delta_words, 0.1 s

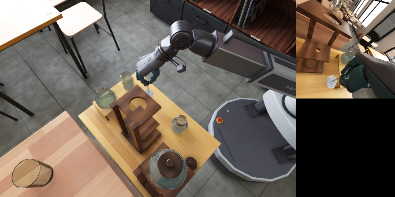R -11 586 392, 1 100 2, -98 2 -19, 6, tips 15 37 122, 23 59 122, 6 58 123, -8 30 71, -17 31 64. Base. Camera 789, -2 88 47, 100 2 0

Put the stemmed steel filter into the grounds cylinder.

R left 31 up 31 away 25 tipaway 0 close 6t500506498i500498499m500496498r500500499l501500500 B500500500
